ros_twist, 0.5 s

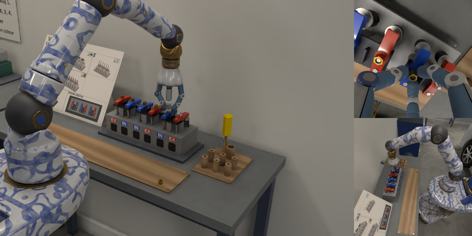R 567 -92 146, 0 0 -100, -2 -100 0, 16, tips 0 -16 146, 14 8 146, -14 8 146. Base. Camera -567 -798 737, 78 46 -43, 52 -85 4

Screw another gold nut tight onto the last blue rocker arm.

twist: {linear: {x: 0.001, y: 0.000, z: 0.001}, angular: {x: -0.01, y: -0.01, z: 2.12}}
gripper: {position: 0.017}
thumb: {thumb_x: 0.000, thumb_y: -0.003, thumb_z: 0.001}
index: {index_x: 0.000, index_y: 0.000, index_z: 0.000}
middle: {middle_x: 0.000, middle_y: 0.000, middle_z: 0.000}
cmd_vel: {linear: {x: 0.000, y: 0.000}, angular: {z: 0.000}}
